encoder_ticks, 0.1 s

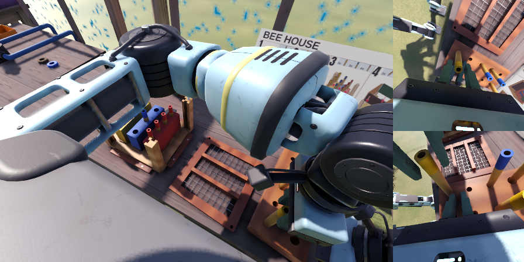R joints 114 61 -114 135 -98 22 -17, 357 -94 57, 8 77 -63, 99 -10 1, 14. L joints 119 2 -85 109 92 -95 26, 338 -67 140, 1 0 -100, 99 16 1, 29. Torso joints 386. Base. Head 29 52. Camera 186 37 483, 55 30 -78, 48 -88 0
3347,2747,755,3583,932,2303,1855,14,3400,2069,1082,3291,3091,969,2348,29,386,0,0,2048,2374,2634

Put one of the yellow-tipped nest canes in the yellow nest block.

3339,2736,746,3570,911,2317,1871,14,3400,2069,1081,3288,3092,968,2345,29,385,0,0,2048,2374,2634
